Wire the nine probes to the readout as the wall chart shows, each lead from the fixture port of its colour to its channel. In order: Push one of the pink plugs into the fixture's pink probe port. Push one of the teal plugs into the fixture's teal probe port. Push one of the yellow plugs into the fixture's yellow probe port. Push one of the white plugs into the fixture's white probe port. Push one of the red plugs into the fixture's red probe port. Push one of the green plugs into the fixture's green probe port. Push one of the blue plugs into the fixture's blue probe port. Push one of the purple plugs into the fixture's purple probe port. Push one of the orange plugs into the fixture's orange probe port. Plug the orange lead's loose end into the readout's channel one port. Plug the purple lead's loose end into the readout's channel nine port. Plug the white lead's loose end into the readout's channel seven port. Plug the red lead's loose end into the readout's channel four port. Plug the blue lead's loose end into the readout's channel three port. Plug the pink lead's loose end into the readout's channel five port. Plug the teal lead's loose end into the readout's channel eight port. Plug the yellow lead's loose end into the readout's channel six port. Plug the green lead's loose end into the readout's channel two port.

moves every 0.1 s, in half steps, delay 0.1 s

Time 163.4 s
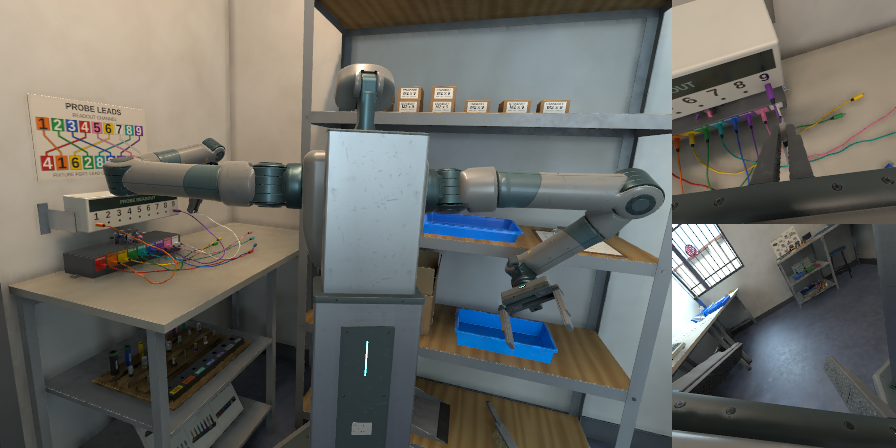C512 R625604445475533409431559541128e680518465 L359564592460589522547499588010e350524502

L419504435498480499500
L426512458500488500500
L450510479500494500500
hold
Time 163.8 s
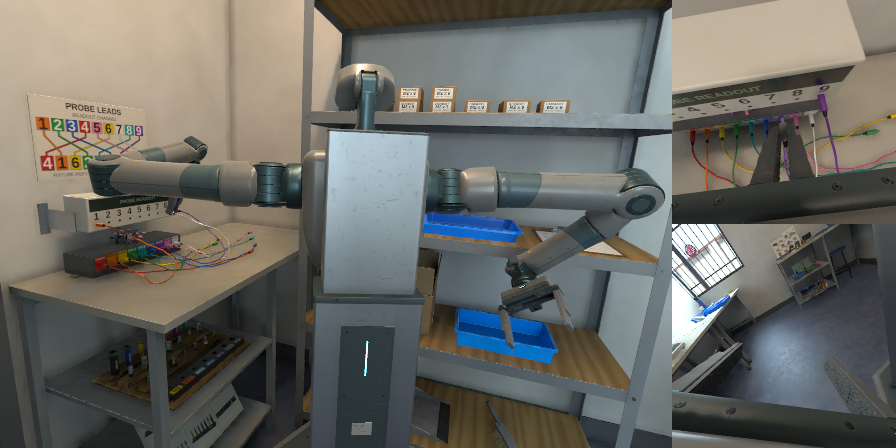C512 R625604445475533409431559541128e680518466 L345565579458589516534500594010e349523490

L494500498
hold
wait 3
L503498497
hold
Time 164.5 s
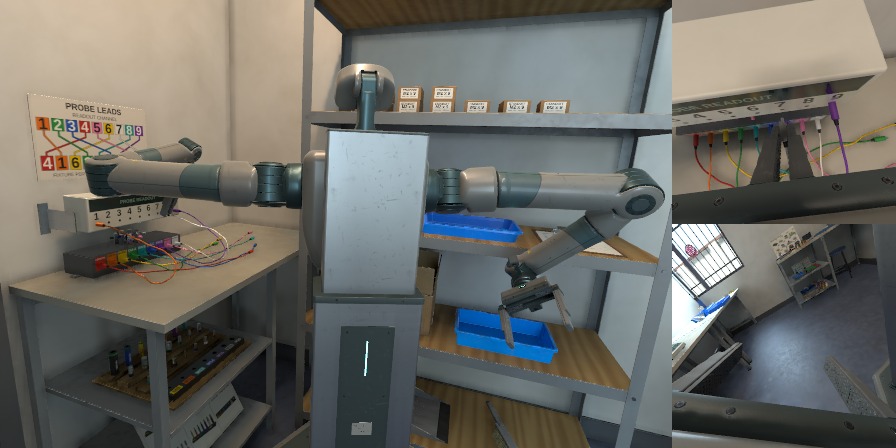C512 R625604445475533409431559541128e680518466 L342566579458589515533500594010e349522488

hold
hold
L490496502
L482496507
